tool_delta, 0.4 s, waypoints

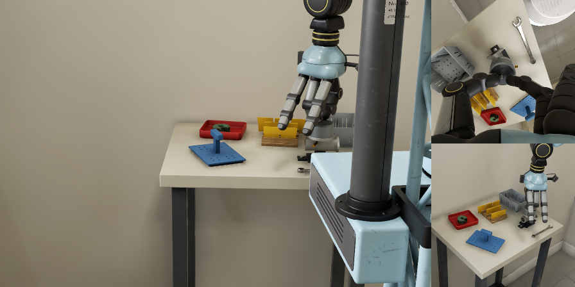R 246 467 1590, 0 100 1, -58 0 -82, 10, tips 0 -18 158, 30 123 159, 0 16 160, -30 124 157. Camera 1426, 0 31 95, 100 -1 0

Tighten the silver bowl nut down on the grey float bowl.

R500500500500500461501t500500500i500503498m500501500r500500500
